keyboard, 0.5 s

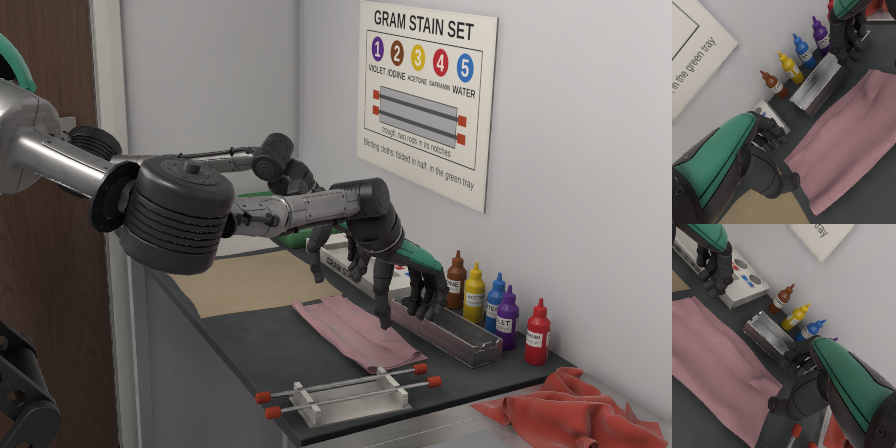R 101 506 1158, 0 100 1, 75 0 67, 46, tips 14 17 124, 21 77 125, 4 77 125, -12 78 122, -28 80 109. L 11 509 1323, -1 100 1, -97 -1 -23, 46, tips 15 -17 124, 21 -77 125, 4 -78 125, -12 -78 122, -28 -80 109. Base. Camera 1422, 0 31 95, 100 -1 0

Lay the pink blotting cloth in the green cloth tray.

R> a18 f9 s13 i1 q1 l1 x6 thumb 0 3 0 index 0 -3 0 middle 0 -1 0 ring 0 -3 0 little 0 -2 0 L> a19 f8 s9 q2 l2 x6 thumb 0 -4 0 index 0 2 0 middle 0 2 0 ring 0 2 0 little 0 2 0
